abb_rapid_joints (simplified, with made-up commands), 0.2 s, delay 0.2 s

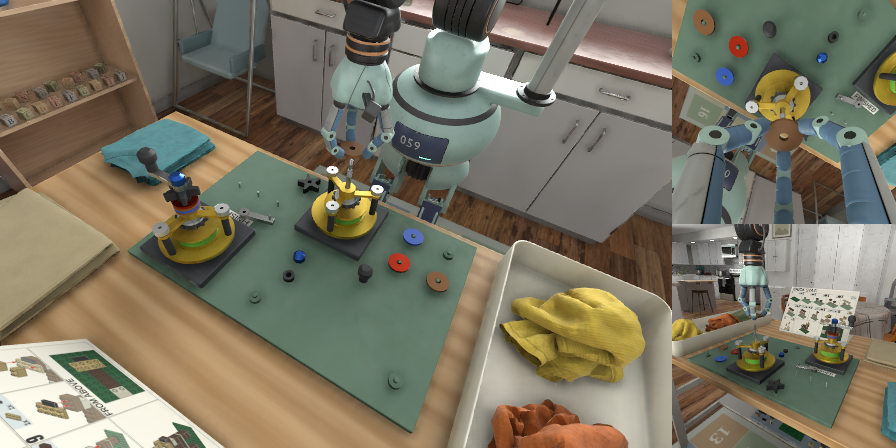R joints 8 11 122 2 39 77, 378 -50 219, 1 0 -100, 7 -100 0, 38, tips 0 -27 146, 23 14 146, -25 14 146. Torso joints 281. Base. Camera 821 136 553, -60 -27 -75, -49 87 8
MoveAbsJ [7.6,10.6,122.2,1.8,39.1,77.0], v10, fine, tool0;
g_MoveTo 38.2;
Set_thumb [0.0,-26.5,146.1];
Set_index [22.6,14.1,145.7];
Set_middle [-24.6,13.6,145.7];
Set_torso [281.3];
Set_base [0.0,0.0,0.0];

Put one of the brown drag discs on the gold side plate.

MoveAbsJ [7.5,10.8,123.6,1.9,37.8,77.0], v30, fine, tool0;
g_MoveTo 23.3;
Set_thumb [0.0,-16.4,142.5];
Set_index [11.6,5.2,140.7];
Set_middle [-11.6,7.6,140.7];
Set_base [0.1,0.1,0.0];
